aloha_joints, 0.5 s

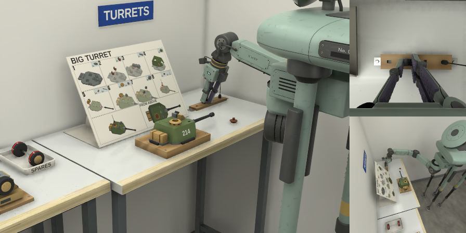R joints 69 90 -76 81 -94 84 5, 818 -279 36, 34 4 -94, 12 -99 0, 18. Torso joints 592. Base. Camera -461 989 612, 71 -61 -34, -65 -76 2
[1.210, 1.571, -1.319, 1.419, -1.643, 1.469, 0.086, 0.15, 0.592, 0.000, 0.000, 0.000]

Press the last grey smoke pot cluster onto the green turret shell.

[1.246, 1.611, -1.302, 1.531, -1.660, 1.477, 0.171, 0.00, 0.592, 0.000, 0.000, 0.000]
